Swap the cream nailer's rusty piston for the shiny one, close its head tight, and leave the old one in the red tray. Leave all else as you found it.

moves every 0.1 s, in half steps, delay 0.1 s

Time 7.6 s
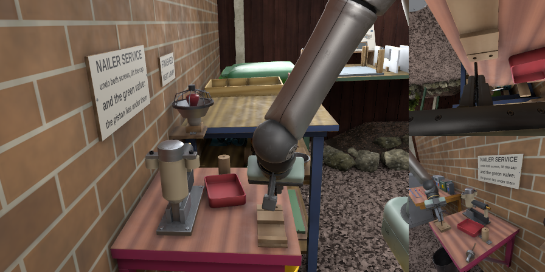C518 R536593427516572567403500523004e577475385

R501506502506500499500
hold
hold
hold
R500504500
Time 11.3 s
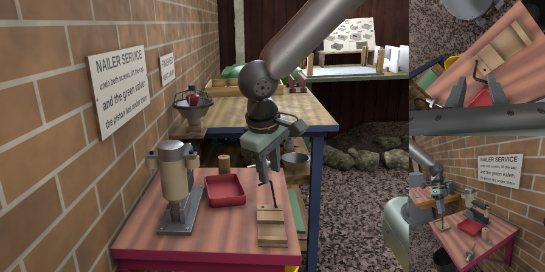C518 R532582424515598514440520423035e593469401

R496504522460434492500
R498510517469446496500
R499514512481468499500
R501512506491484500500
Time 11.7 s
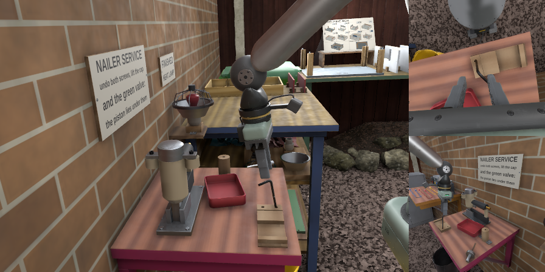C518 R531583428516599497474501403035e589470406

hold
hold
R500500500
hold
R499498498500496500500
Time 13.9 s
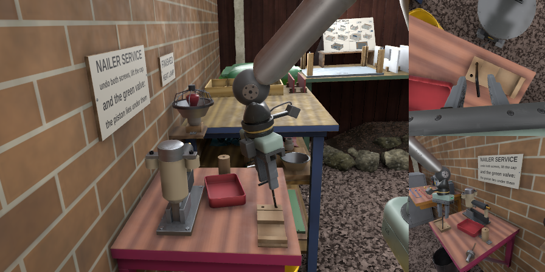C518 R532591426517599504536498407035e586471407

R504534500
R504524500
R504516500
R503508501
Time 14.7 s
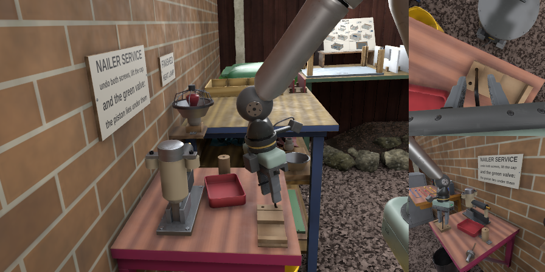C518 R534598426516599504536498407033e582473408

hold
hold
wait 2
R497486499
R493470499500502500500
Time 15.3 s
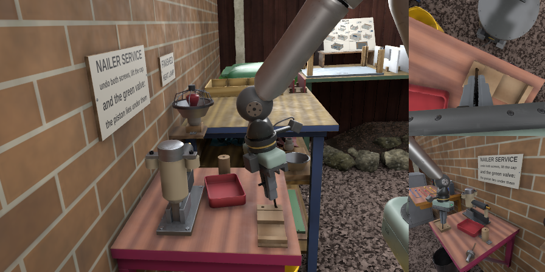C518 R534597426517599504536498407004e583472408

R487454498501516502500
R483446498505536504500
R478442498509566504500
R471446497510590506500
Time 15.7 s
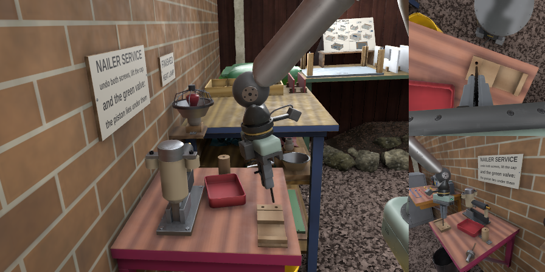C518 R531587426515599504516501401004e589470405

R467450497510598506500
R467450497512602505500
R464452496512604505500
R463454495510604506500
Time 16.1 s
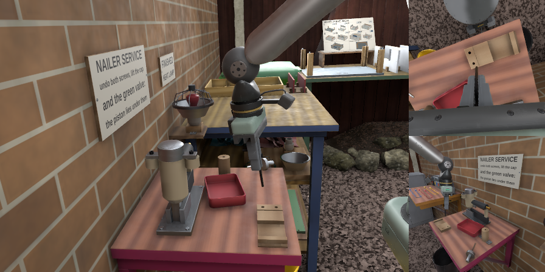C518 R522574425512599501435509424004e590470403

R463456495509604504500
R461456496509604504500
R461458496509604504500
R461458496507604505500
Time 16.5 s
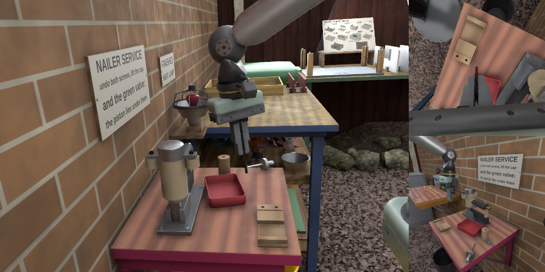C518 R514564424509600499401509494004e589470402

R459458495507604505500
R459460495507604505500
R459462495506604503500
R459462495505604504500
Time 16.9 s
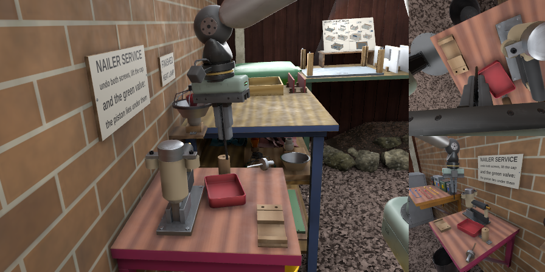C518 R505555423505600499427504568004e585471400

R459462495505604504500
R459464495505600504500
R459468495503586505500
R463470495502566504500
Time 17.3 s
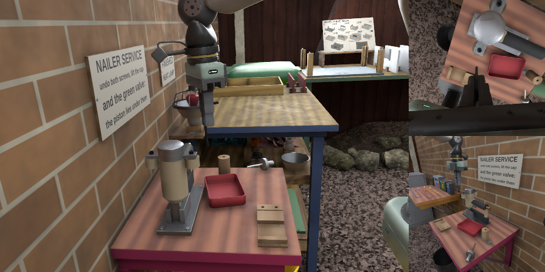C518 R495547421501600500491500600004e581473398

R470480495501540502500
R478490496500518500500
R487496498500506500500
hold
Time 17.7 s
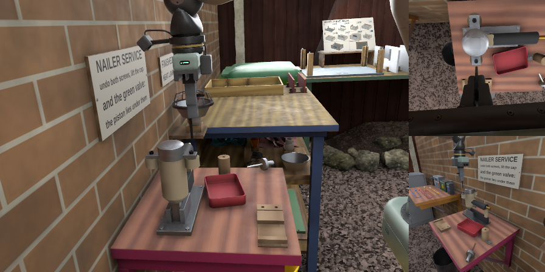C518 R490544421501600500511500599004e577475397

hold
hold
R501512502
R501526502
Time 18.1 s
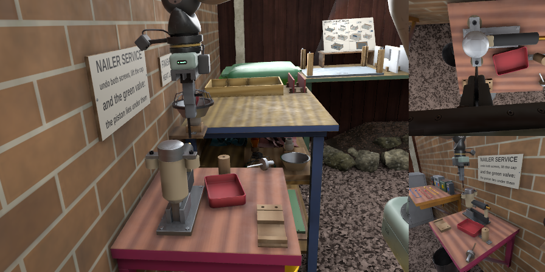C518 R490545421500600500511500599004e577475397

R500532500
R500532500
R500528500
R500520500500492500500
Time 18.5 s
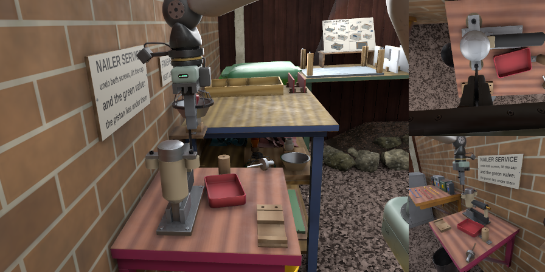C518 R490552421500600500511500599004e575475396

R501510502500450500500
R501504506500406500500
R499504507500388500500
R497504506500384500500
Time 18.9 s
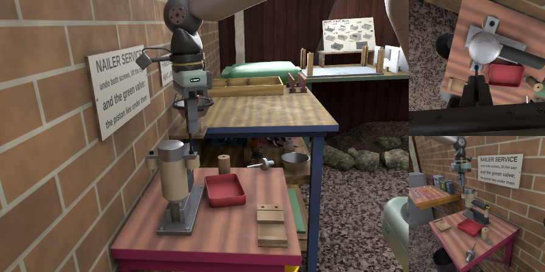C518 R490552422500600500454500589004e576475399

R496504505502382499500
R496504505502382499500
R495504503500382500500
R495504503499382498500
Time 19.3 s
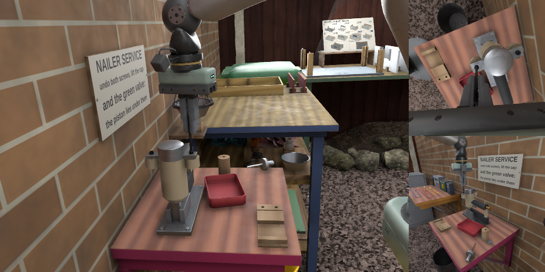C518 R489552422499600500402499519004e576475402

R494504501502382499500
R495504498502384499500
R495504498500384500500
R496504497499382498500
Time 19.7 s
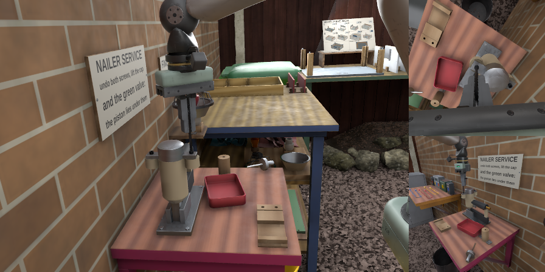C518 R488552422499600500431500428004e575476405

R495504496500382500500
R497504495500382500500
R500504496500382500500
R500504496500382500500e505502522
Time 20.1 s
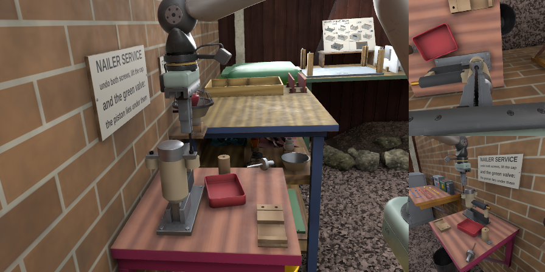C518 R487552421499600500513500401004e575476409

R502504495500382500500
R503504496500384500500
R504504495500382500500
R505504497500382500500
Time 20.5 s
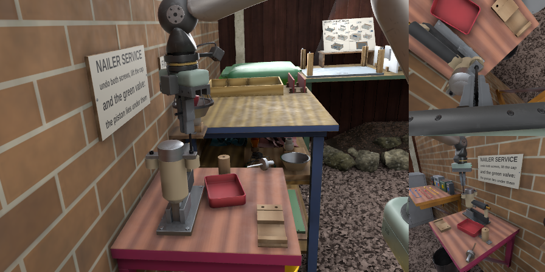C518 R488552419500600500586500448004e576476413

R506504499500382500500
R506504499500382500500
R507504501500382500500
R506504503500384500500
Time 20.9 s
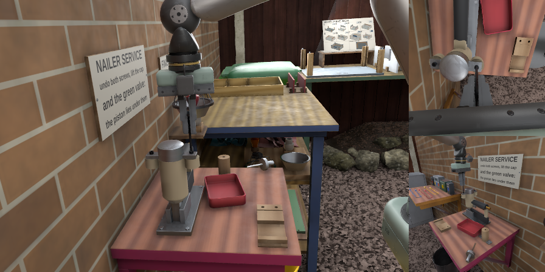C518 R489552419500600500597500524004e578476416

R506504503500384500500
R505504504500390500500
R502504504500430500500
R501504502
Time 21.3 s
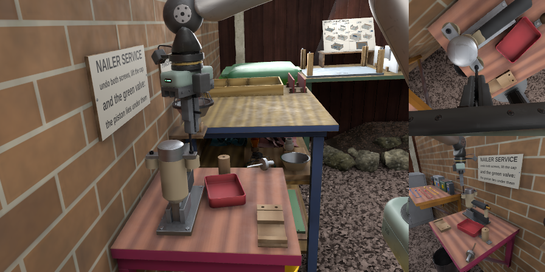C518 R490552420500600500556501583004e579476419

hold
hold
R500492500
R500484500500508500500
R499486498500550500500
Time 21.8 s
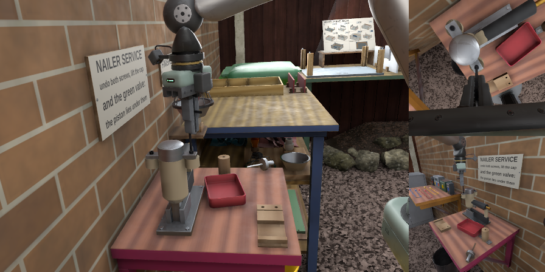C518 R490550420500600500557501582004e579476419

R496496497500594500500
R494500497500612500500
R495500498500616500500
R493500499499616498500
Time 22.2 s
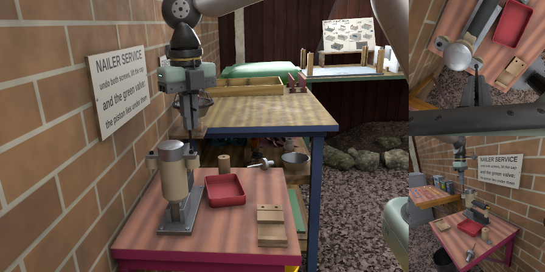C518 R489550419499600500596501528004e578476415

R494500501499616498500
R494500501500616500500
R495498503500616500500
R496500505500616500500
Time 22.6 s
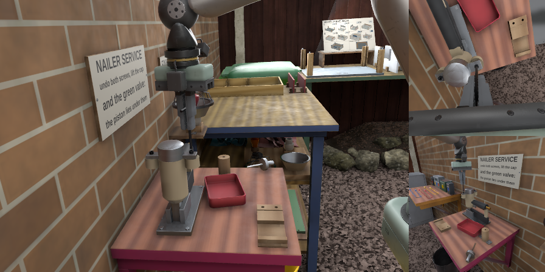C518 R488550420499600500582500443004e577476412

R497502506500616500500
R498500505500616500500
R498500505500616500500
R501500506500618500500
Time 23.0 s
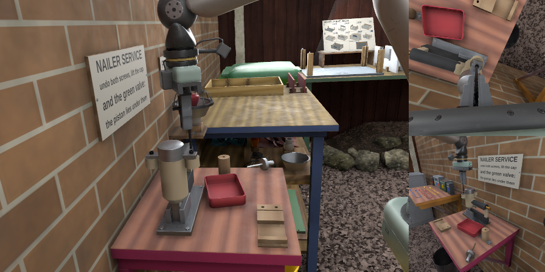C518 R487550421499600500507500400004e576476409

R503500505500618500500
R505500504500616500500
R505500504500616500500
R505500504500616500500
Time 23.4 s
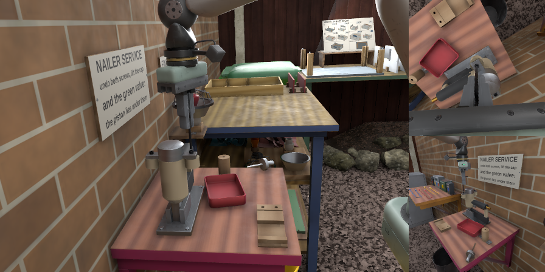C518 R488550422500600501426500433004e576475405

R505500502500616500500
R507500501500616500500
R506500499498616501500
R505500497500618500500
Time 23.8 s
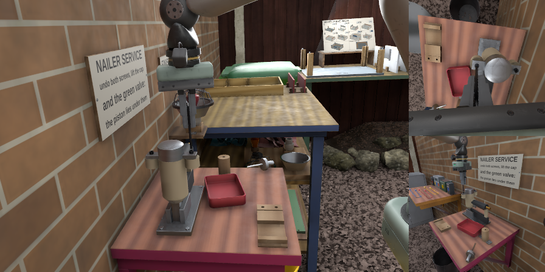C518 R489550422500600501401500515004e576475402

R505500497500618500500
R504500495500616500500
R503502496500608500500e501498493
R501512497500566500500
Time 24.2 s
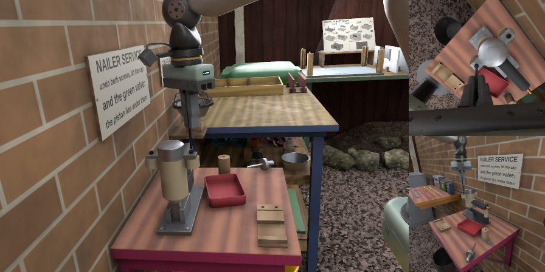C518 R490550422500600500450500587004e576475399

R501518502500514500500
R499514503500454500500
R498506505500406500500
R496504505502386499500
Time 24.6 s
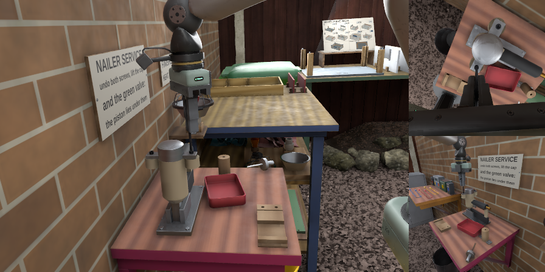C518 R490552422500600500444500583004e576475401

R496504505502382499500
R495504503500382500500
R495504503500382500500
R494504501502380499500
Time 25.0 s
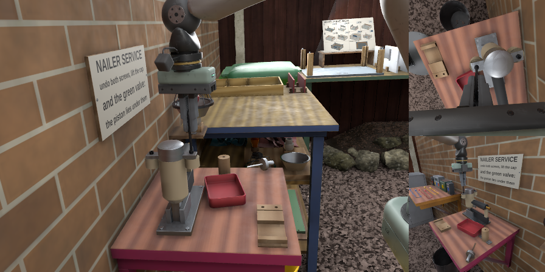C518 R489552422499600500400499510004e576475404

R493504499502380499500
R495504498500382500500
R496504497500382500500
R495504496502380499500
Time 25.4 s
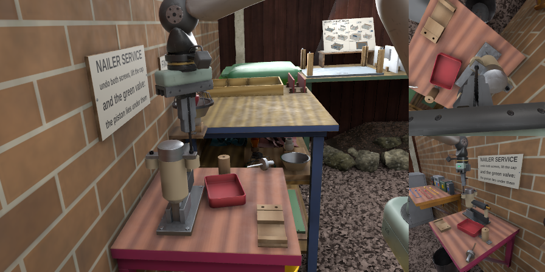C518 R488552422499600500439499421004e575476407

R497504495502380499500
R500504496500382500500
R502504495500382500500
R502504495500382500500
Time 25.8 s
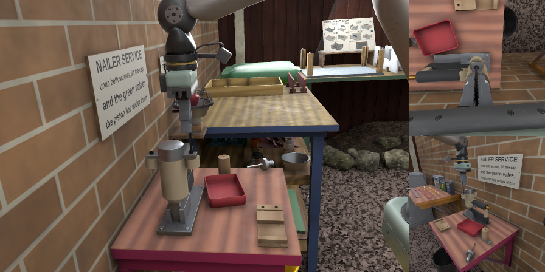C518 R487552421499600500513500401004e576476410

R503504496500382500500
R504504495500380500500
R505504497502380499500
R506504499502380499500
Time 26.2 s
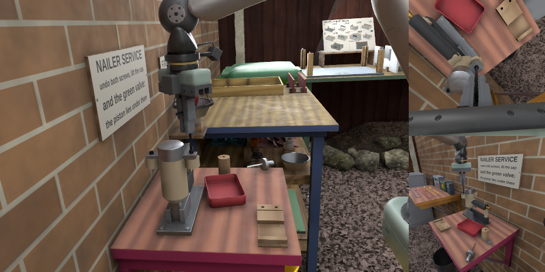C518 R488552419499600500591501458004e577476413

R506504499500382500500
R507504501500382500500e507504526
R506504503500382500500
R505504504499382498500
